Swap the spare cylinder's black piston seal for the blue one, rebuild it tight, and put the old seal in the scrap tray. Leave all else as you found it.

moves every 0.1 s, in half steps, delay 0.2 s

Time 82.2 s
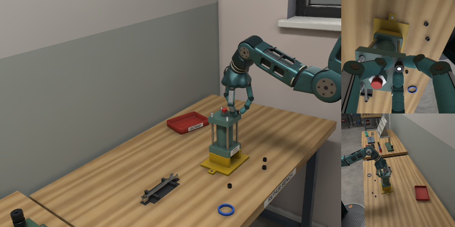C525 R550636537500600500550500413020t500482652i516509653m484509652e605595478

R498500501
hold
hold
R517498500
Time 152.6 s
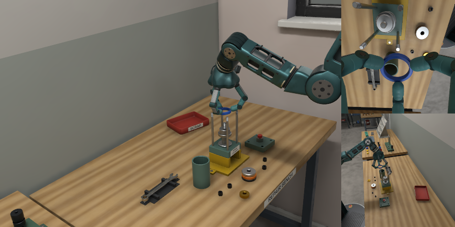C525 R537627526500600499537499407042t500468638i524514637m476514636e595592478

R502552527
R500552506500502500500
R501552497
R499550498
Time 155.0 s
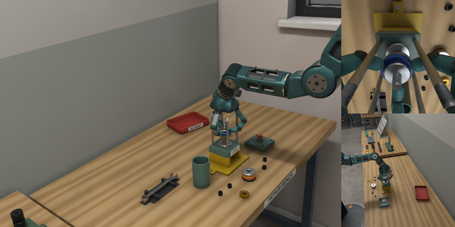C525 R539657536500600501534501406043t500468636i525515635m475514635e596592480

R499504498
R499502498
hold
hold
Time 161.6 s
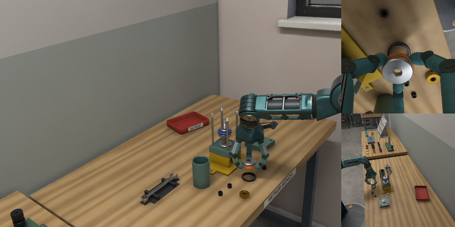C525 R556668510500600500482500402044t500471652i526515652m472516652e611598465

R488406520
R482408526
R478412532
R474418543
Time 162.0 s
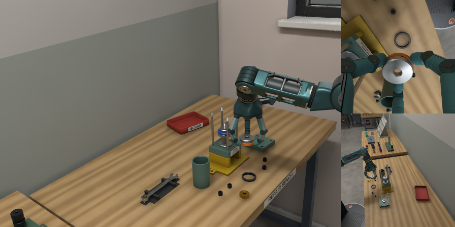C525 R554649512500600500482500402044t500471652i526515652m472516652e610598466

R467426552
R460442563
R457464571
R460498567
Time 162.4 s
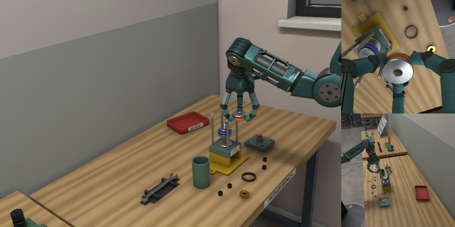C525 R549631521500600500482500402044t500471652i526515652m472516652e600594473

R466530554
R479546530
R495548509
R501550497
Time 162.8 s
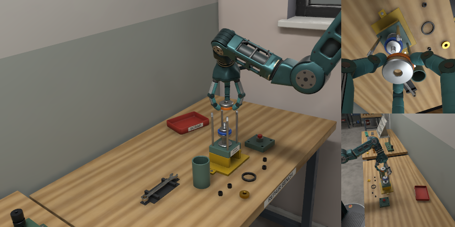C525 R540630535501600499482499402044t500471652i526515652m472516652e590588482

R501548497
R500540500
R500532500
R500518500
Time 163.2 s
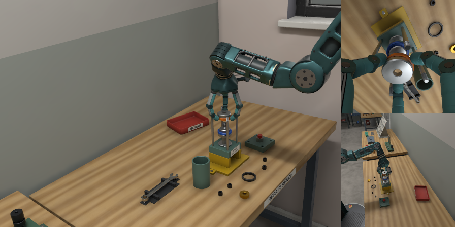C525 R540642536500600500482500402044t500471652i526515652m472516652e590589482

hold
hold
R503504501
R503510501
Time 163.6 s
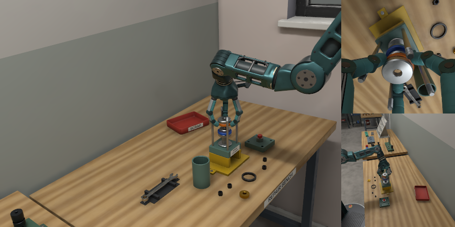C525 R539645536500600500482500402044t500471652i526515652m472516652e591589482

R503514501
R500514500
R498516501
R498516501
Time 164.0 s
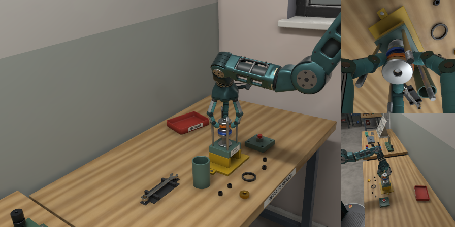C525 R540647536500600500482500402044t500471652i526515652m472516652e591589482

R498516501
R500516500500502500500
hold
hold
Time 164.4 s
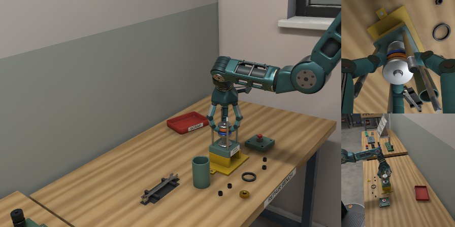C525 R539651536500600500482500402044t500471652i526515652m472516652e590589482

R500502500
hold
Rt500508497i490495496m510493496
Rt500503499i497498499m504498499
R501500502t500499500i501500500m499500500
R501498502t500499500m499501500
R500494500t500498500i501501500m499501500
R500476500t500498500i502501500m498501500
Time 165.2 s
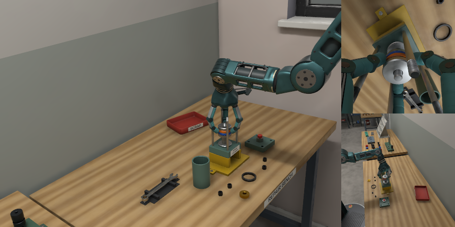C525 R540652536500600500482500402046t500470652i527516652m471517652e590589482

R500454500t500494500i505503500m495503500
R500442500t500494500i505503500m494503500
R500438500t500495500m494503500
R498436501i502501500
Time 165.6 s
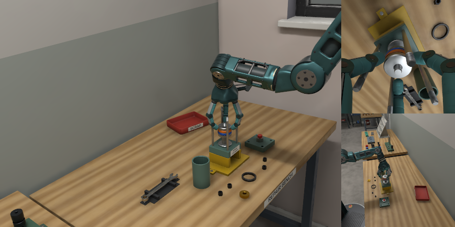C525 R540645536500600500482500402054t500465652i530517652m468519653e591589482

R500438496
R505448468
R510462434m502499500
R515490408m503498500
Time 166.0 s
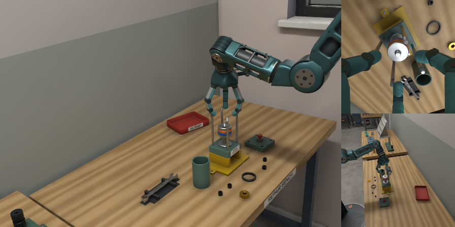C525 R540632535500600500481500402062t500462652i533519652m463521653e590589481

R518516398
R517536396
R515548402
R513560409
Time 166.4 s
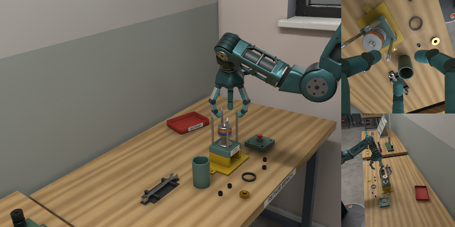C525 R542630518500600500482500402060t500462652i533519652m466520653e595593473

R514568415
R513576424
R511584431
R508594445
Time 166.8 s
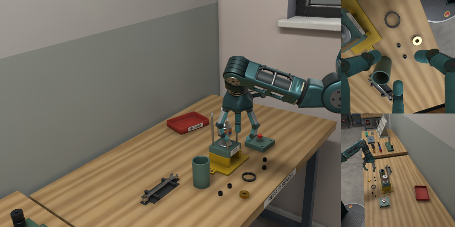C525 R545645496500600500482500402060t500462652i533519652m466520653e606597463

R506596461
R504582477
R502560488
R500532496
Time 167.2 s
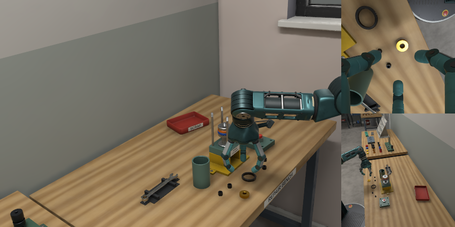C525 R547665485501600500482500402060t500462652i533519652m466520653e608597460

hold
hold
hold
R500522500t500503500i498499500m503498500
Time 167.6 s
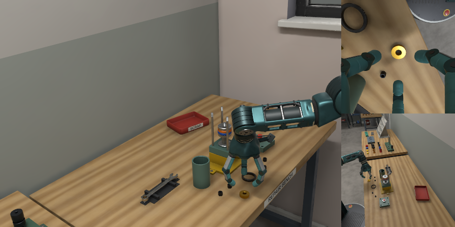C525 R547671484500600500482500402060t500462652i533519652m466520653e607597460

R497544499t500505500i496498500m505497500
R497548497t500505500
R497542499t500505500i496498500m505497500
R500534500t500505500i496498500m505497500
